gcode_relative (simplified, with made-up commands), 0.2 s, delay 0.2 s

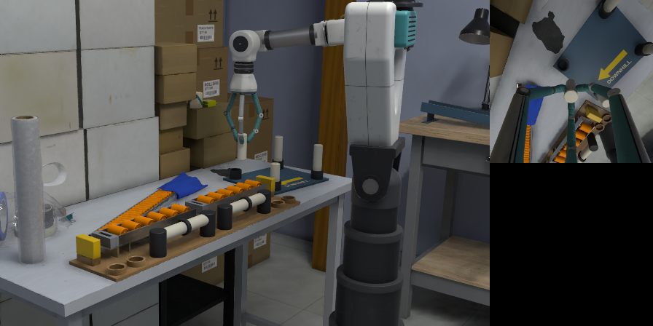R 503 -522 894, -1 1 -100, -97 26 1, 22, tips 0 -18 198, 14 8 199, -16 9 199. Base. Camera -218 1335 1307, 35 -91 -24, -93 -36 2

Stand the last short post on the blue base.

G91 G1 X3.8 Y-3.1 Z-11.6 A0.0 B0.0 C0.0 S7.6
